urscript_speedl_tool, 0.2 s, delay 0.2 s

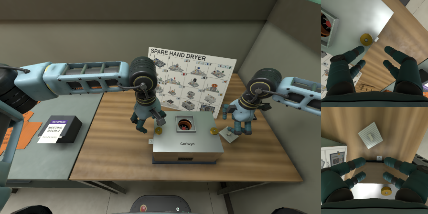R 288 454 275, 0 100 -1, 4 -1 -100, 33, tips 19 -24 110, 19 25 111, -19 26 111, -19 -27 112. L -43 412 257, 0 100 0, -84 0 -55, 42, tips 18 29 131, 19 -30 131, -19 -30 131, -19 30 131. Base. Camera 1392, 0 77 63, 100 0 0

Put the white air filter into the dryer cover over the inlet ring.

speedl(in_tool([0.029, 0.010, 0.078, 0.00, -0.01, -0.51]), a=5) # right
rq_move(204) # right
set_thumb([0.000, 0.005, -0.003]) # right
set_index([0.000, -0.007, -0.003]) # right
set_middle([0.000, -0.006, -0.003]) # right
set_ring([0.000, 0.000, 0.000]) # right
speedl(in_tool([-0.046, 0.036, 0.004, 0.00, -0.03, -0.46]), a=5) # left
rq_move(159) # left
set_thumb([0.000, 0.000, 0.000]) # left
set_index([0.000, 0.000, 0.000]) # left
set_middle([0.000, 0.000, 0.000]) # left
set_ring([0.000, 0.000, 0.000]) # left
set_base([0.000, 0.000, 0.00])
